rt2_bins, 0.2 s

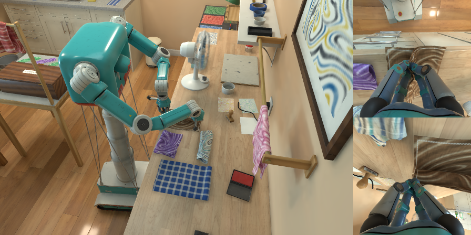R 557 -57 976, 22 54 -81, -68 68 28, 0, tips 0 -5 125, 7 0 128, 0 7 128, -5 0 127. L 343 -17 973, 3 10 -99, -61 79 6, 0, tips 0 2 123, 9 0 126, 0 -8 128, -8 0 125. Base. Camera 507 -1156 2011, -6 72 -69, 100 7 -1

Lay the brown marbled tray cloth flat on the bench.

0 126 117 117 127 128 128 255 128 128 128 128 128 128 128 128 128 128 128 128 127 117 118 134 129 128 255 128 128 128 128 128 128 128 128 128 128 128 128 128 128 128
